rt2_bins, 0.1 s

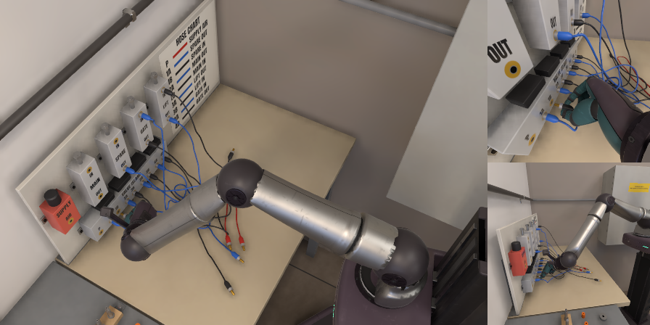R 747 -87 63, 60 -14 -79, -22 -98 0, 2, tips 16 34 125, 16 59 125, 7 45 64, -10 42 57, -22 42 52. Base. Camera 245 507 1280, 16 -57 -80, -96 -27 0

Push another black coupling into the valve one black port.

0 128 128 128 128 128 128 255 128 128 128 128 128 128 128 128 128 128 128 128 128 128 128 128 128 128
